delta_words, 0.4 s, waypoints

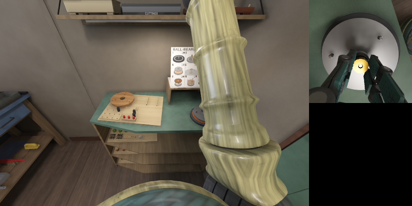R 380 530 579, -1 100 1, -67 0 -74, 26. Camera 613, 0 63 78, 100 0 0

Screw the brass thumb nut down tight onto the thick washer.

R near 1 tipnear 1 cw 47 tipright 1 close 26
